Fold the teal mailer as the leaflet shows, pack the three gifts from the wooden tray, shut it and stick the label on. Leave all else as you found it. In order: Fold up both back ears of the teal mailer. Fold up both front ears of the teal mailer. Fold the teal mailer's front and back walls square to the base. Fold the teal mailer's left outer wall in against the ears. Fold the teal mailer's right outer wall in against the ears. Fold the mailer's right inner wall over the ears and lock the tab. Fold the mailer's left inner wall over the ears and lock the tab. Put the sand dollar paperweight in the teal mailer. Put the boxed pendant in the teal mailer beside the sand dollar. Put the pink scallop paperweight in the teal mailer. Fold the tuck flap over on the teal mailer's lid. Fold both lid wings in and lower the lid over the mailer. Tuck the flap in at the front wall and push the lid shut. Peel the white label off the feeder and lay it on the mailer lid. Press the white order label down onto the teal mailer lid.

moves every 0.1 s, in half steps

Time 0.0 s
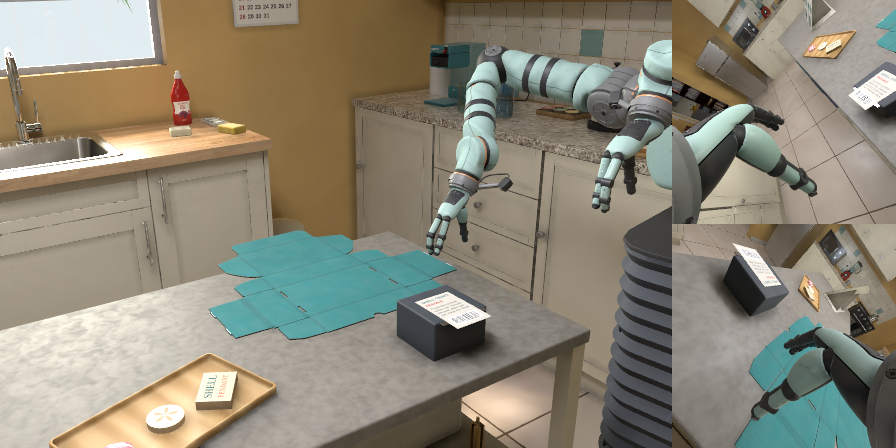C520 R557630567500600500426500433081t513490603i518589604m503590605e595547642 L603578482500600500575500566081t513510603i518411604m503410605e674521445

R503496501 L504498500
B500498500
B499493499
L501496502 B499486498
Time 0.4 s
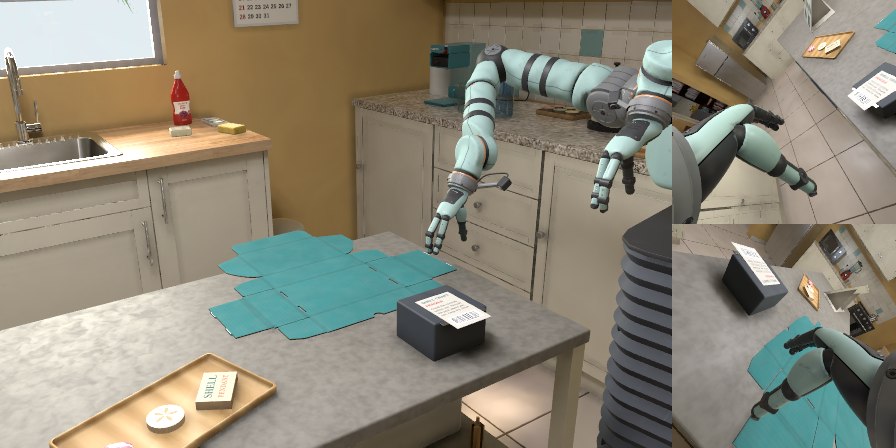C520 R556630568500600500425500433081t513490603i518589604m503590605e594547643 L602578483500600500575500566081t513510603i518411604m503410605e673521447

B498479497
B498473495
B497467494
B496460494
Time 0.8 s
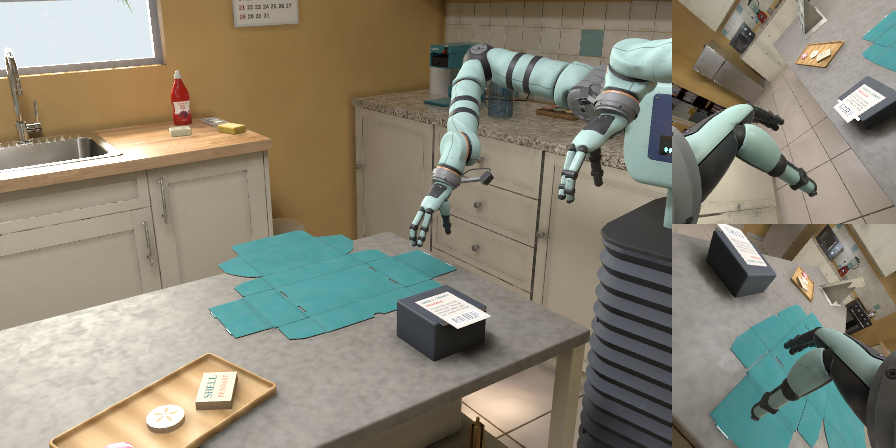C520 R548630581500600500424500434081t513490603i518589604m503590605e588547654 L593578495500600500576500565081t513510603i518411604m503410605e665521456

B496454493
B496449492
B495445491
B495441490
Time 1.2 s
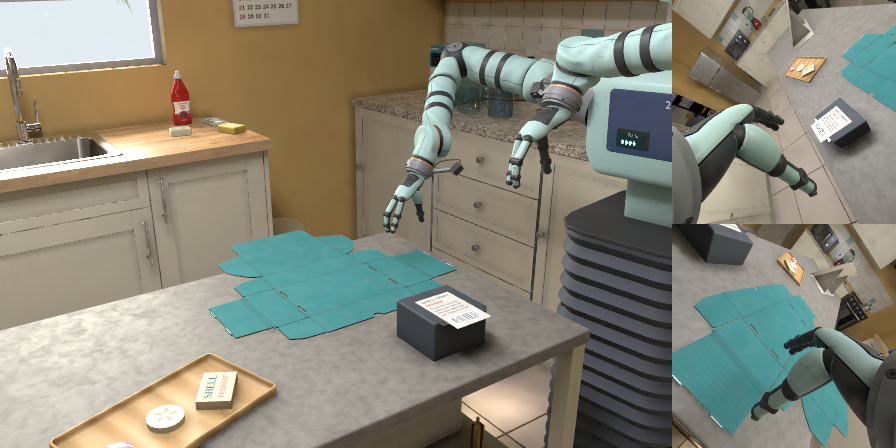C520 R536630604500600500423500436081t513490603i518589604m503590605e578547674 L578578516500600500578500563081t513510603i518411604m503410605e650521475

B495438490
B494435490
B493432489
B494431489
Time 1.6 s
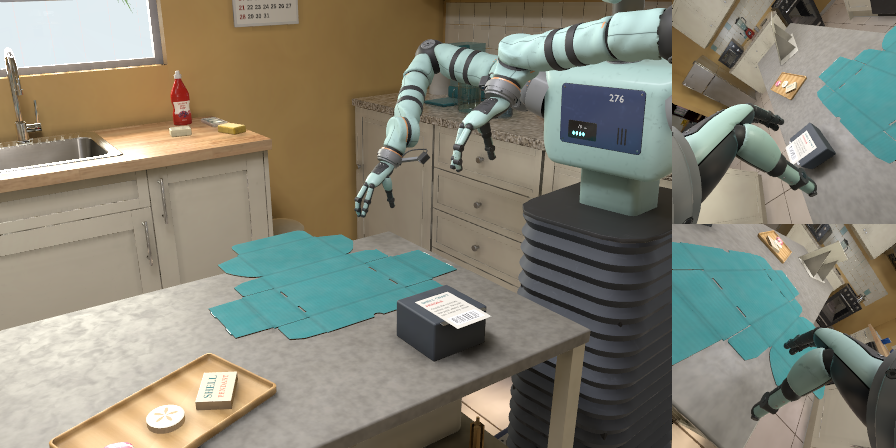C520 R520631633500600500421500439081t513490603i518589604m503590605e565547701 L560578544500600500580500560081t513510603i518411604m503410605e630521499

B494430489
B493429489
B493430489
B494432489
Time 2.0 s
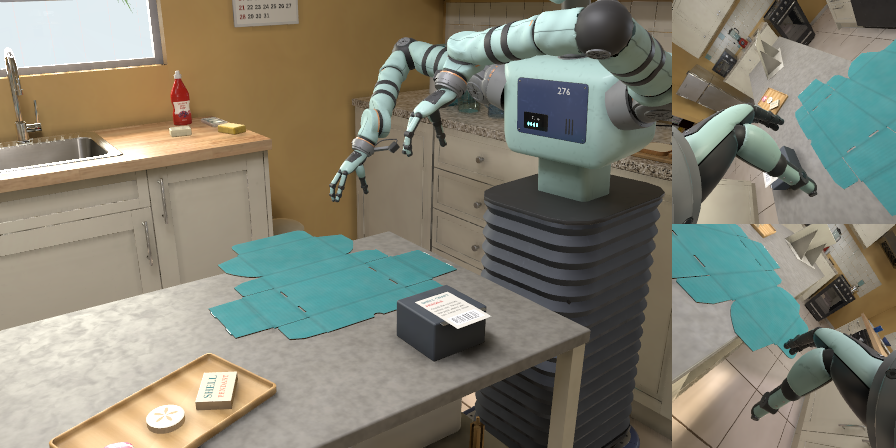C520 R505631664500600500419500442081t513490603i518589604m503590605e552547730 L541578574500600500582500558081t513510603i518411604m503410605e611521527

B494433489
B494437490
B495440491
B495444491
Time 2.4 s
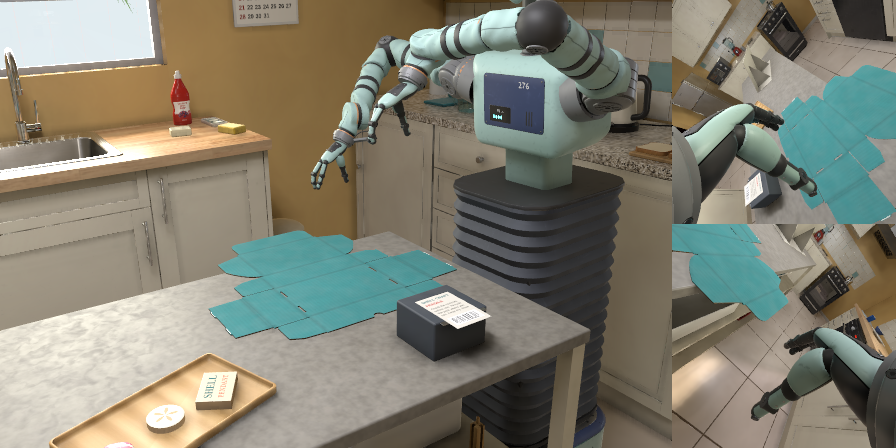C520 R492631692500600500417500444081t513490603i518589604m503590605e541547758 L526578601500600500583500555081t513510603i518411604m503410605e593521552

B495448491
B496453492
B497458494
B497464495
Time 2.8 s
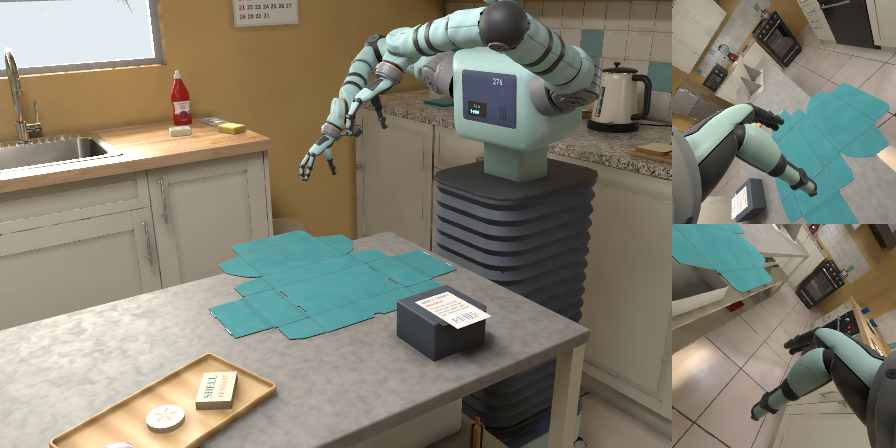C520 R483631713500600500416500446081t513490603i518589604m503590605e533547778 L515578621500600500585500553081t513510603i518411604m503410605e581521571

B497471495
B498478496
B499484498
B499491499
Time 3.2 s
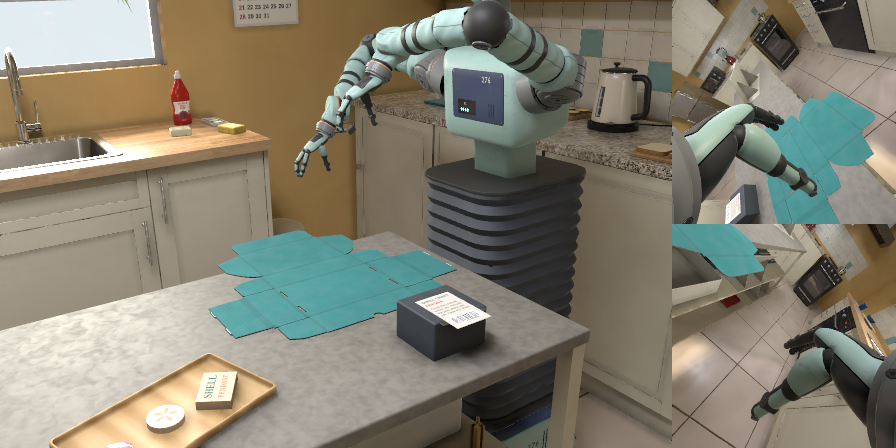C520 R480630722500600500415500447081t513490603i518589604m503590605e530547788 L510578630500600500585500552081t513510603i518411604m503410605e575521581

B500496500
B500496505
B500493511
B500488518
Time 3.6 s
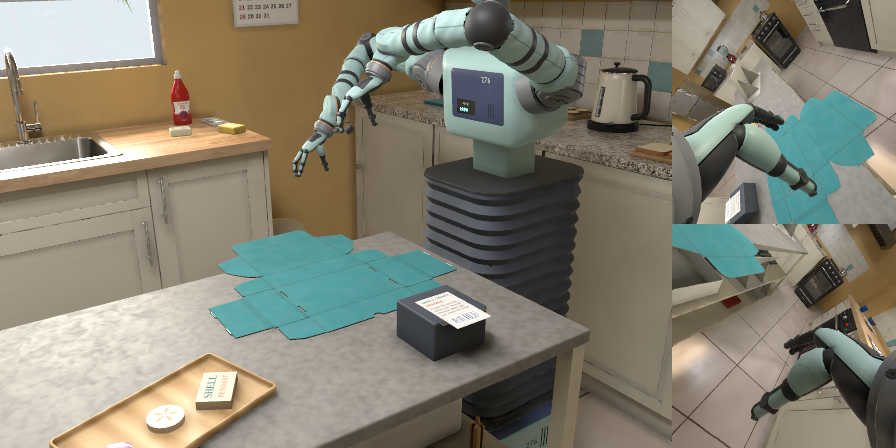C520 R478630720500600500416500445081t513490603i518589604m503590605e527547789 L511578629500600500584500554081t513510603i518411604m503410605e575521583

B500482525
B501477532
B501472538
B501468543
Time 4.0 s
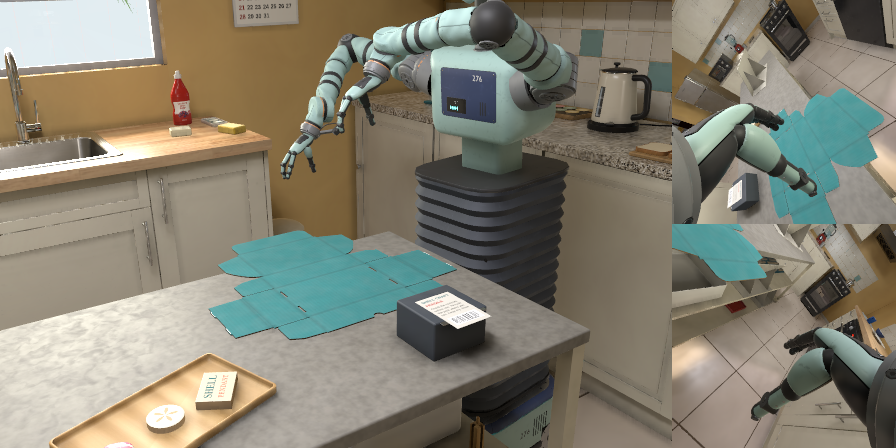C520 R468630716500600500423500437081t513490603i518589604m503590605e511547789 L510578629500600500578500563081t513510603i518411604m503410605e579521589

L502498499 B502465549
B502461555
B502457560
B503453564
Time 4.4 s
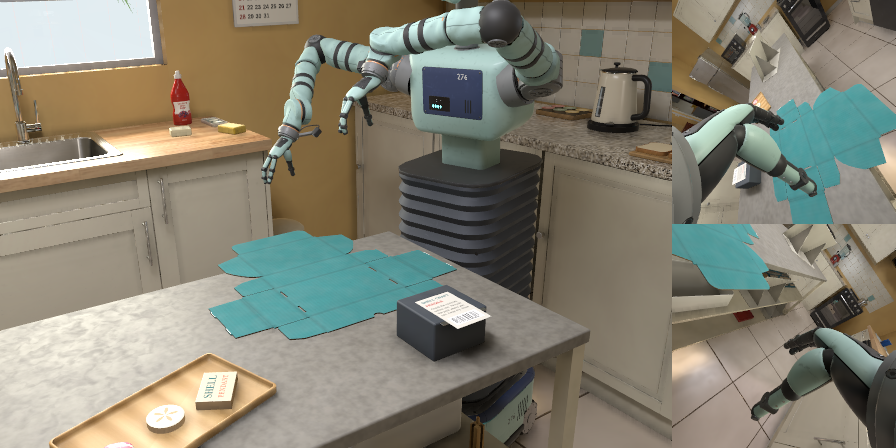C520 R453630705500600500435500424081t513490603i518589604m503590605e484547785 L510578626500600500566500575081t513510603i518411604m503410605e584521599

B503450568
B503448572
B504446575
B504444578
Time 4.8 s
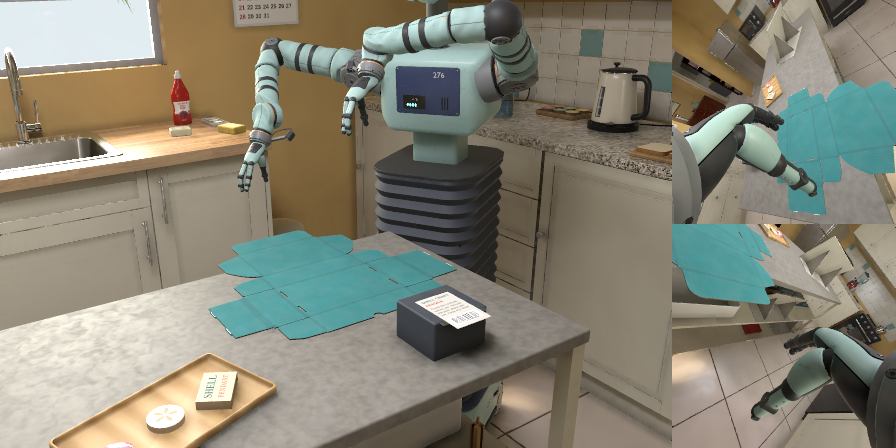C520 R437630688500600500454500411081t513490603i518589604m503590605e450547773 L510578624500600500547500588081t513510603i518411604m503410605e589521613

B504442580
B504441581
B505440583
B505440584
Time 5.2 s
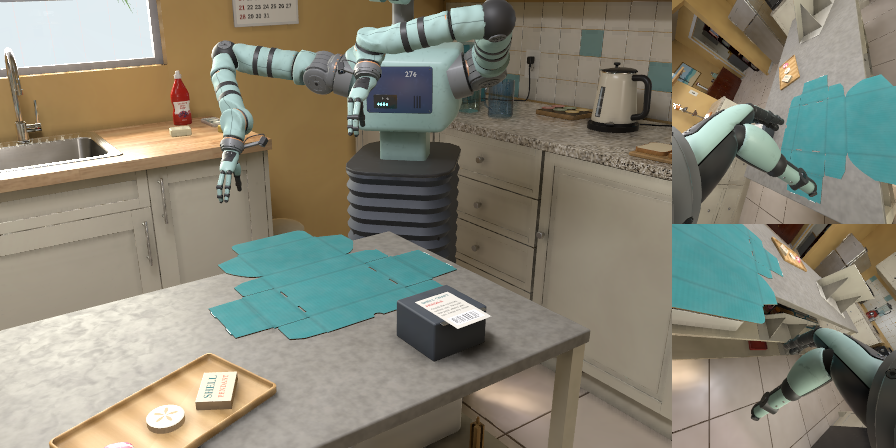C520 R424630665500600500477500403081t513490603i518589604m503590605e416547751 L511578622500600500524500597081t513510603i518411604m503410605e590521630

B505440583
B504440582
B504441581
B504442580
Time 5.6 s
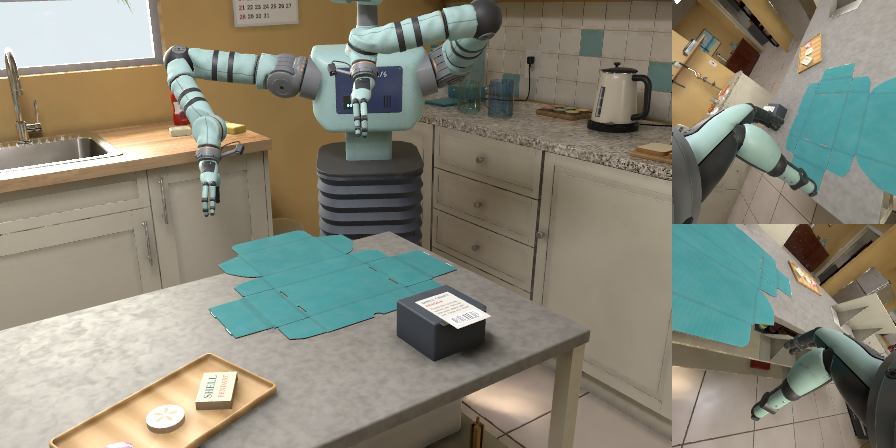C520 R417630640500600500502500400081t513490603i518589604m503590605e388547721 L512578619500600500498500600081t513510603i518411604m503410605e587521648

B504444578
B504446575
B504448571
B503451567
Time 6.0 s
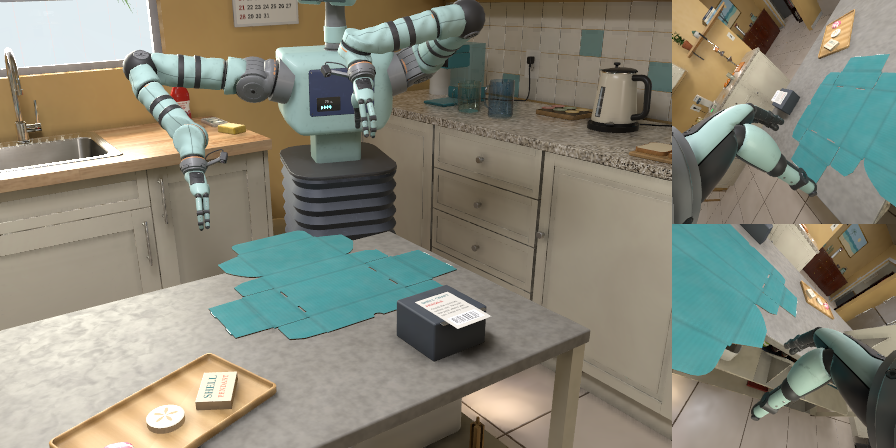C520 R417630616500600500525500403081t513490603i518589604m503590605e370547687 L514578617500600500476500597081t513510603i518411604m503410605e580521662

B503454563
B502458558
B502462554
B502465549
